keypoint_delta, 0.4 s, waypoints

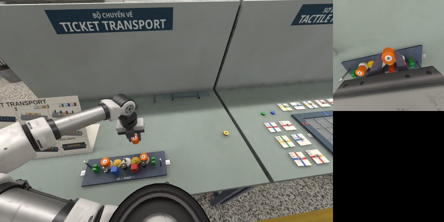R -152 544 340, 1 100 0, 99 -1 12, 34. Base. Camera 1471, 0 72 69, 100 0 0

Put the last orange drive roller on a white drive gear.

R461505430534500501466501493 B500500500
